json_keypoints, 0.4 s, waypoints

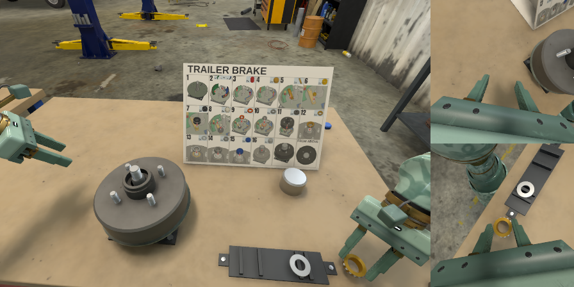R 258 -320 860, -25 44 -86, 88 47 -1, 40. L 593 273 956, 25 -44 -86, -88 -47 -1, 56. Base. Head -12 42. Camera 183 -17 1297, 73 -15 -67, -21 -98 0
{"right": {"points": [287.6, -372.4, 963.9, 231.6, -333.6, 860.7, 284.6, -305.4, 860.0]}, "left": {"points": [563.1, 326.5, 1059.0, 559.4, 255.6, 955.1, 626.3, 291.3, 956.0]}, "base": [0.0, 0.0, 0.000], "head": [-0.208, 0.735]}

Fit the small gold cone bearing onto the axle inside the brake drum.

{"right": {"points": [356.1, -284.1, 1024.7, 324.9, -225.0, 921.2, 380.9, -223.5, 920.4]}, "left": {"points": [563.0, 326.6, 1059.0, 559.3, 255.7, 955.1, 626.2, 291.4, 956.1]}, "head": [-0.207, 0.735]}
